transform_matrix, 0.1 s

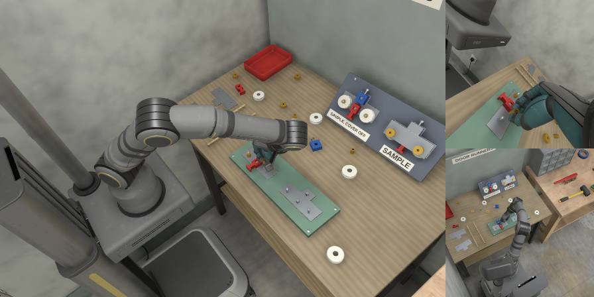R 403 -164 79, -1 0 -100, -4 100 0, 4, tips 13 29 104, 18 47 105, 4 45 104. Base. Camera 70 -662 891, 25 59 -77, 80 -57 -17
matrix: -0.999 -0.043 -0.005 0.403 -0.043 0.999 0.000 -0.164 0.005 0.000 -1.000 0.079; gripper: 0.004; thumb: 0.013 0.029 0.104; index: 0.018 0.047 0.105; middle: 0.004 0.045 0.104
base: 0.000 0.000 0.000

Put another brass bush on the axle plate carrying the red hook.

matrix: -1.000 -0.008 -0.005 0.403 -0.008 1.000 0.000 -0.170 0.005 0.000 -1.000 0.066; gripper: 0.000; thumb: 0.014 0.037 0.101; index: 0.017 0.039 0.102; middle: 0.004 0.043 0.103
